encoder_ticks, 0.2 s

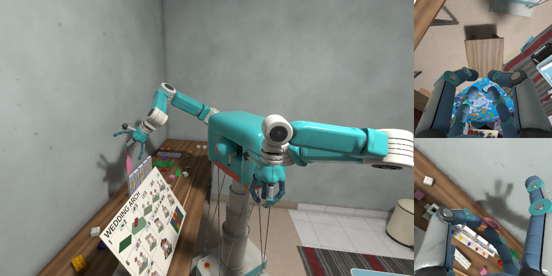R joints 116 42 -99 96 -105 89 22, 564 -181 360, 57 -43 -70, -60 -80 0, 10, tips 0 -12 112, 76 0 121, 0 12 111, -76 0 121. L joints 60 113 -37 128 -60 95 -89, 285 411 359, 0 0 -100, -62 -79 0, 23, tips 0 18 123, 18 0 123, 0 -18 123, -18 0 123. Torso joints 449. Base. Camera 680 721 710, -49 -80 -33, -86 51 3
3367,2531,920,3138,854,3059,2299,10,0,-12,112,76,0,121,0,12,111,-76,0,121,2729,3329,1633,3502,1365,3131,1031,23,0,18,123,18,0,123,0,-18,123,-18,0,123,449,0,0,2048

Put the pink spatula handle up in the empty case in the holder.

3363,2529,919,3140,851,3058,2304,0,0,-3,105,76,0,121,0,-2,102,-76,0,121,2729,3328,1633,3502,1364,3131,1032,23,0,19,123,18,0,124,0,-18,123,-18,0,123,449,0,0,2048
